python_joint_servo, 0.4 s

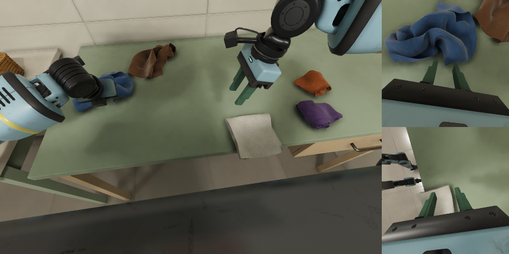R joints 137 48 -109 110 108 -69 -33, 482 -184 953, 1 25 -97, 100 1 1, 45. L joints 92 42 -71 98 46 -77 61, 625 234 843, 50 4 -86, 10 -100 1, 37. Torso joints 392. Base. Head -8 58. Camera 188 -10 1280, 52 -7 -85, -14 -99 0
right.servo_j([2.397, 0.843, -1.903, 1.924, 1.885, -1.207, -0.583])
right.gripper.move(0.045)
left.servo_j([1.608, 0.730, -1.244, 1.711, 0.796, -1.345, 1.056])
left.gripper.move(0.037)
torso.move(0.392)
base.move(0.000, 0.000, 0.000)
head.move(-0.140, 1.014)

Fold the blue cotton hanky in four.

right.servo_j([2.398, 0.843, -1.903, 1.925, 1.885, -1.207, -0.583])
left.servo_j([1.585, 0.696, -1.251, 1.627, 0.780, -1.296, 1.027])
head.move(-0.139, 1.012)
